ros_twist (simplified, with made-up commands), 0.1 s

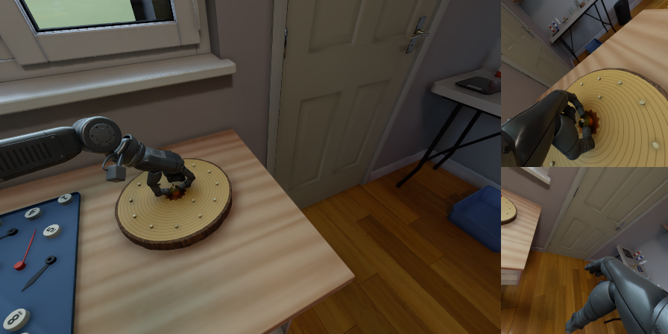R 300 -380 361, 1 0 -100, 100 0 1, 96, tips 15 -12 123, 21 106 124, 4 106 125, -13 107 122, -28 104 102. L 579 222 33, 0 1 -100, -51 86 0, 11, tips 18 -29 107, 19 -64 108, 7 -45 63, -10 -43 56, -22 -42 51. Base. Head 3 29. Camera 187 3 463, 75 5 -66, 5 -100 -1

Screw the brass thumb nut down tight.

right_twist: {linear: {x: 0.000, y: 0.000, z: 0.000}, angular: {x: 0.00, y: 0.00, z: 0.00}}
right_gripper: {position: 0.096}
right_thumb: {thumb_x: 0.000, thumb_y: 0.000, thumb_z: 0.000}
right_index: {index_x: 0.000, index_y: 0.000, index_z: 0.000}
right_middle: {middle_x: 0.000, middle_y: 0.000, middle_z: 0.000}
right_ring: {ring_x: 0.000, ring_y: 0.000, ring_z: 0.000}
right_little: {little_x: 0.000, little_y: 0.000, little_z: 0.000}
left_twist: {linear: {x: 0.000, y: 0.000, z: 0.000}, angular: {x: 0.02, y: 0.00, z: -0.97}}
left_gripper: {position: 0.000}
left_thumb: {thumb_x: 0.000, thumb_y: 0.000, thumb_z: 0.000}
left_index: {index_x: 0.000, index_y: 0.000, index_z: 0.000}
left_middle: {middle_x: 0.000, middle_y: 0.000, middle_z: 0.000}
left_ring: {ring_x: 0.000, ring_y: 0.000, ring_z: 0.000}
left_little: {little_x: 0.000, little_y: 0.000, little_z: 0.000}
cmd_vel: {linear: {x: 0.000, y: 0.000}, angular: {z: 0.00}}
head: {pan: 0.00, tilt: 0.00}
